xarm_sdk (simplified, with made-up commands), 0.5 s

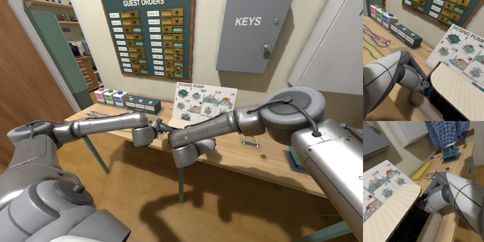R 614 154 905, 81 39 -45, 43 -90 0, 0, tips 17 41 134, 19 56 136, 7 48 68, -11 46 60. L 585 353 906, 69 -44 -57, -50 -86 6, 1, tips 16 -37 135, 17 -61 136, 7 -49 68, -11 -46 60. Base. Head 27 36. Camera 132 44 1363, 72 37 -59, 46 -89 0
right.set_servo_cartesian([614.0, 153.7, 904.7, -179.9, -63.3, 25.5])
right.set_gripper_position(0)
right.move_thumb(17.0, 41.3, 134.0)
right.move_index(18.6, 55.9, 135.7)
right.move_middle(7.0, 48.4, 67.8)
right.move_ring(-11.0, 46.3, 59.9)
left.set_servo_cartesian([585.4, 352.6, 906.1, 174.3, -54.8, -25.5])
left.set_gripper_position(10)
left.move_thumb(16.3, -37.2, 134.6)
left.move_index(17.2, -60.6, 136.5)
left.move_middle(7.2, -48.7, 68.2)
left.move_ring(-10.8, -46.3, 60.1)
base.move(0.0, 0.0, 0.0)
head.move(27.4, 36.1)

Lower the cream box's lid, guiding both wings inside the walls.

right.set_servo_cartesian([614.2, 154.2, 904.1, -179.9, -63.1, 25.7])
right.move_thumb(20.0, 64.6, 124.2)
right.move_index(21.8, 34.1, 125.7)
right.move_middle(6.9, 47.9, 68.3)
right.move_ring(-11.0, 46.1, 60.2)
left.set_servo_cartesian([563.6, 359.5, 907.5, 173.8, -54.6, -25.9])
left.set_gripper_position(121)
left.move_thumb(15.1, -27.0, 133.6)
left.move_index(16.2, -73.2, 133.6)
left.move_middle(7.2, -46.7, 73.2)
left.move_ring(-10.8, -44.3, 66.1)
head.move(27.3, 36.1)
